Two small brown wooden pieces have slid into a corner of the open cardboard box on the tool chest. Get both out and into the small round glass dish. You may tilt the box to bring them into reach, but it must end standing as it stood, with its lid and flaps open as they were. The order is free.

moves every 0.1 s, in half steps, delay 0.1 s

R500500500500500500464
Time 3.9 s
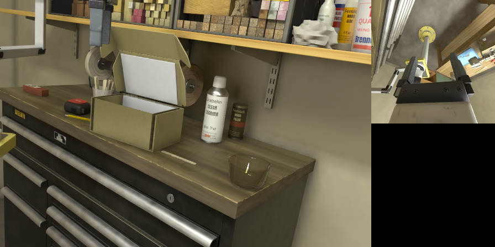C515 R466509391500600500506500400068

R502504508500498500500
R502508521501496497500
R504518545501492493500
R510528569502488490500
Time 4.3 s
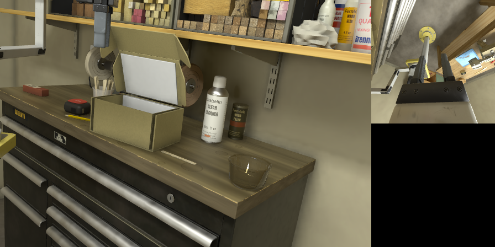C515 R466510395501600500508500400032

R512536588502484490500
R512538597501484488500
R513540598501482488500
R512540597503482487500
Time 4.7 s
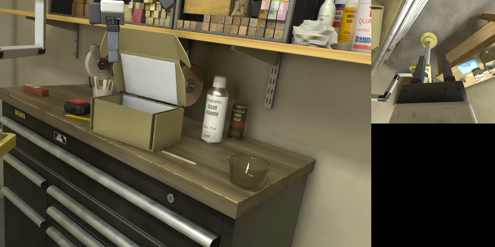C515 R469518413509600501519500402032

R512538597503482487500
R513538598503482487500
R513538598503482487500
R511540598503482487500
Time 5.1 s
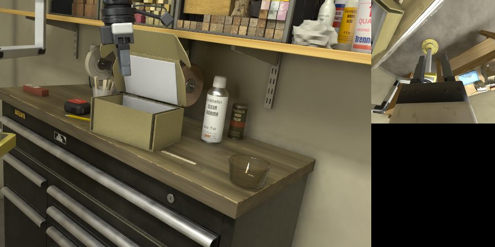C515 R471526434518598505532499405032

R512540597503482487500
R513538598503482487500
R513538598503484487500
R513540598503484487500
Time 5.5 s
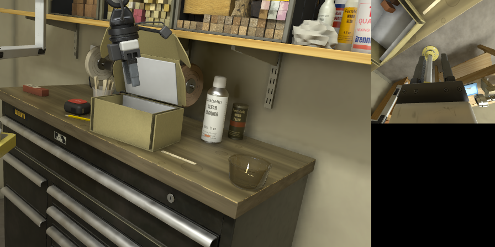C515 R473534455525596509544496410032

R513540598503482487500
R513540598503480487500
R516542595502480486500
R522546589501478484500
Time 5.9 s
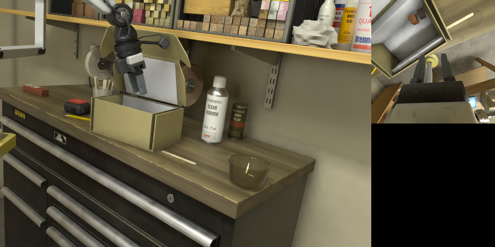C515 R476543476533593514555493417032

R528548578503476483500
R528548562503476483500
R526540543502480486500
R521530525502486490500
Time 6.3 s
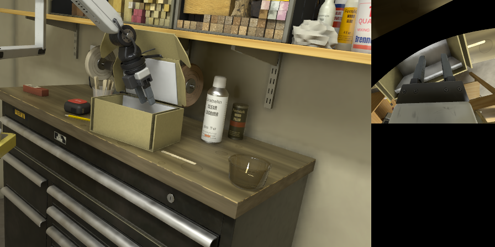C515 R481553491541589521567487427032

R514518511501492493500
R506508504501496497500
hold
hold
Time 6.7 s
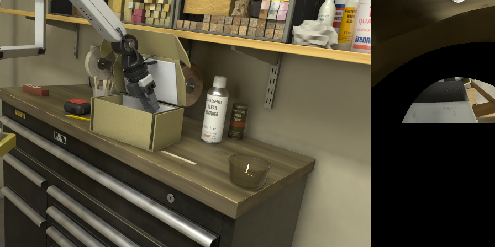C515 R483556494543587524570485431032

hold
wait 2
R504506500504498503496
R510514502505498506500
R518526505509496509500
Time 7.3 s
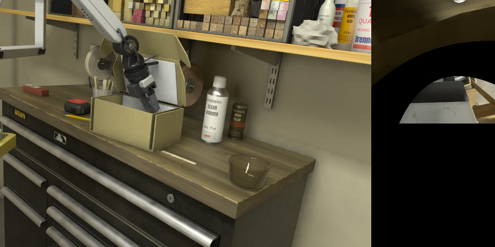C515 R484557494541587526571487431028

R521534505510496511500
R519534506508498507500
R513528507
R510520506
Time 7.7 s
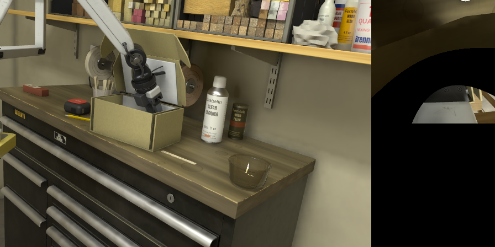C515 R487564495535588532573495432028

R507514505
R502508504
hold
R500502500
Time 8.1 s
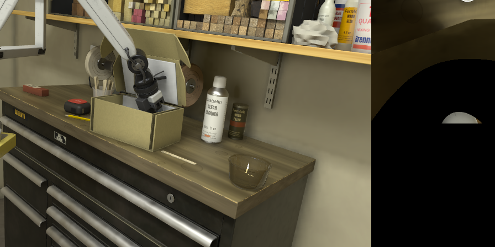C515 R489566496535588532573495432028

hold
R500500500500500500488
hold
hold
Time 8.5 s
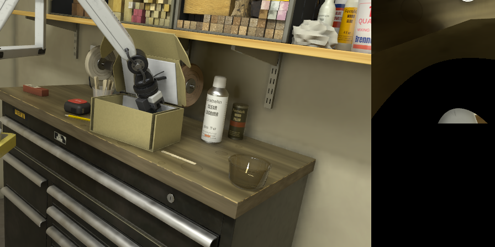C515 R489566496536588532573495432019

R500500500500500500494
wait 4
R497486495
R491468487
R484444477
R478426469
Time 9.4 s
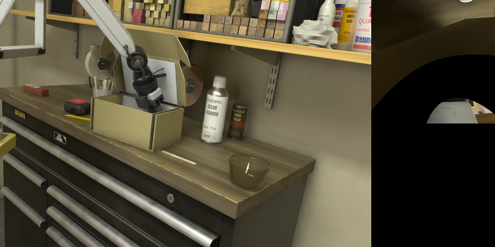C515 R488563495536588532573495432019

R475418463
R478420460
R493434454502506499500
R511454450504512498500
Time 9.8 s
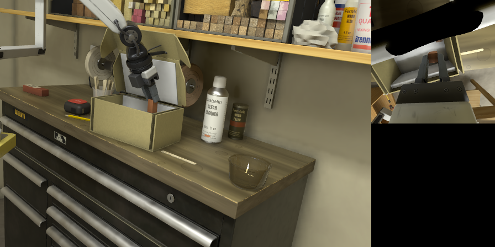C515 R483547487536588532573495432019

R534474438506518495500
R553486427508522494500
R565496419508524494500
R570504416507524492500
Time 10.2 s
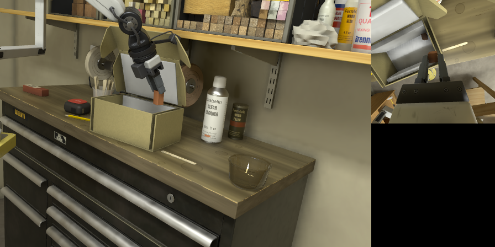C515 R489540474542585531564497423019

R570512416505520493500
R570518416504514496500
R569522414503512496500
R567524415503512496500
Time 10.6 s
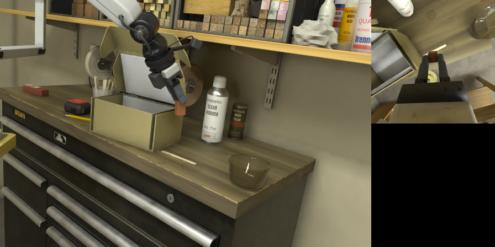C515 R504542457549582529553498415019

R566524418504512496500
R569524419504512496500
R573524428503510496500
R577522439501508497500
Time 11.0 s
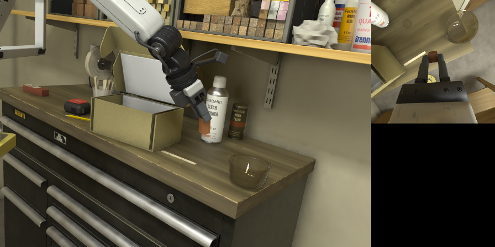C515 R519547439554580527545499411019

R581520460502506499500
R579518479
R565514492
R546508497
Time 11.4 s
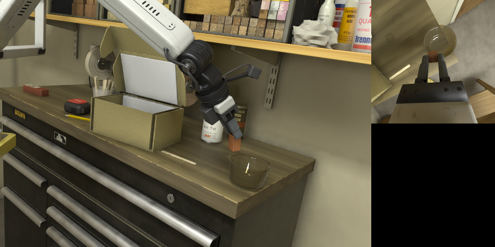C515 R536551430556579525541500409019

R525504501
hold
hold
R500500500
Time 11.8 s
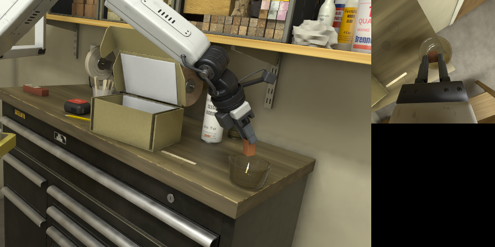C515 R542553430556579525541500409019

hold
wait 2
R505514502497500504500
R513530505496500509500
R524546508494500514500
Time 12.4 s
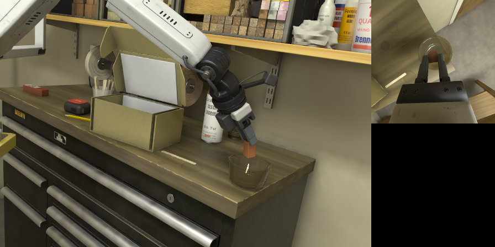C515 R543555430554580524541500409019

R529554508493502517500
R524554508493500517500
R516546505495500512500
R508534503
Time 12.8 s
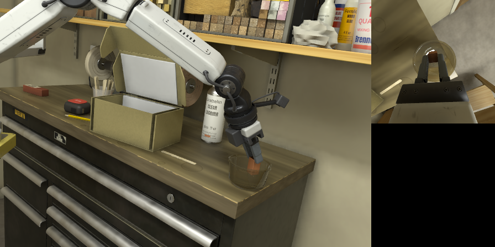C515 R548565431544587520541500409019

R504524503
R501512502
hold
hold
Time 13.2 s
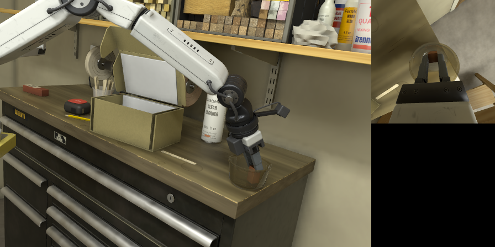C515 R549570432544588520541500409019

hold
R500500500500500500510
R500500500500500500509
hold
hold
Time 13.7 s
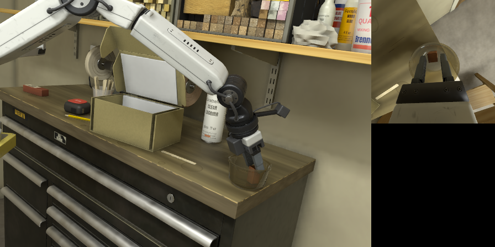C515 R549570432544588520541500409028

R499496498
R497492499
R496480497
R495466498
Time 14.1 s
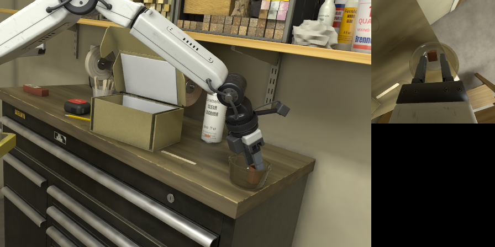C515 R549569432544588520541500409028

R487460493503500496500
R474468488504500491500
R462476490506498486500
R451482500505496484500
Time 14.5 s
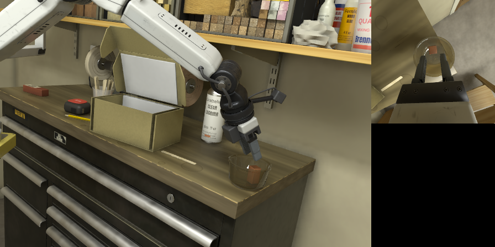C515 R545561430548585522541500409028

R440484519503492487500
R430480544498486492500
R422476563496482496500
R419474571495482498500
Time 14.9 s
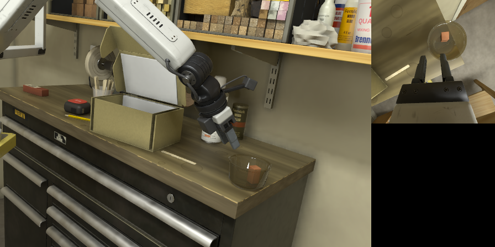C515 R531557436553581526548497412028

R418476572496480500500
R418476572496480500500
R418476572495480498500
R418474574495480498500
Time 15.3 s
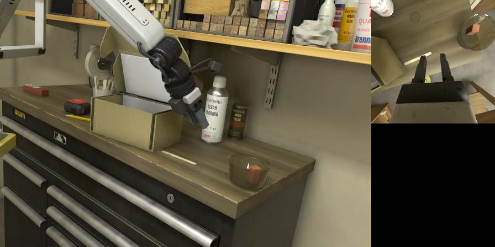C515 R514552451550581530559493420028

R421480575493476499500
R426488579493472499500
R436500583492468497500
R449512581489466496500
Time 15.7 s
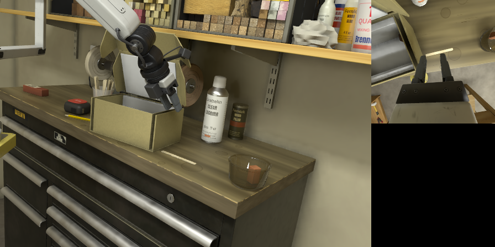C515 R497548467545582535573489433028

R462522577489464496500
R470524571492464497500
R478522558493470499500
R483516542495478498500
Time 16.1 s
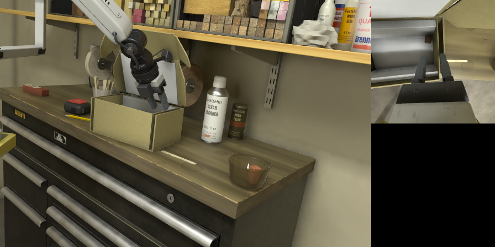C515 R489553483538584539587482454028

R490510525497488499500
R495504512
R499500503500498500500
hold
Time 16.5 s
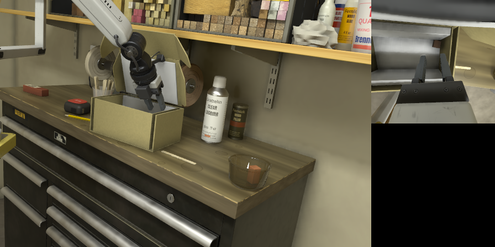C515 R487554488535585540590481462028

R500500500
hold
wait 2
R500502500496494497500
R502502499491486496500
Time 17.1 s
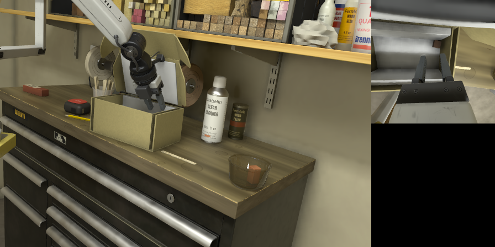C515 R487555488535584541591481462028

R501504497487478491500
R501506497486474489500
R499506498483472488500
R499506498483472488500
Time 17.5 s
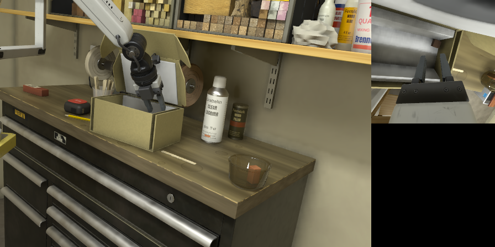C515 R487556487534586538594472480028

R501506497483472488500
R503506496483472488500
R501506497484472490500
R502508499484472490500
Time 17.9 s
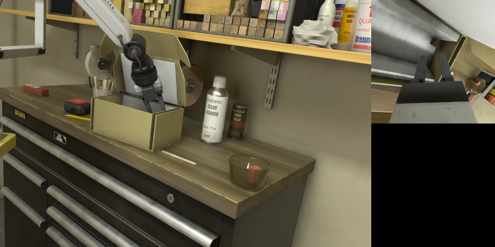C515 R487557487534588534593462504028

R505514502483472488500
R512522505483472488500
R516532510487476491500
R521538514490482494500
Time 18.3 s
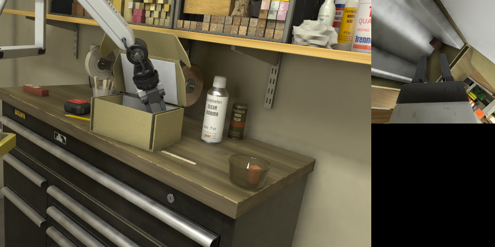C515 R489560487534589531586457527028

R519536511494490496500
R514530506496496497500
R506522504
R503514501
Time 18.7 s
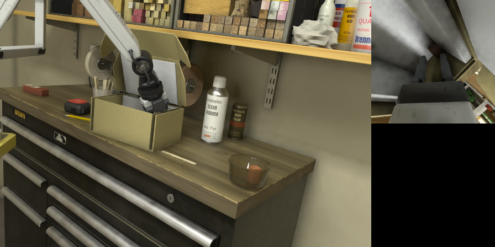C515 R492568489535589529583456535028

R500508500
R498504501
R489502505
R480502510
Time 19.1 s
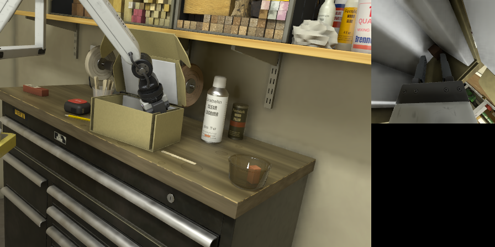C515 R492569490535589529583456535028

R475504512
R474502511501500502500
R480492505504506504500
R488480499508516507500
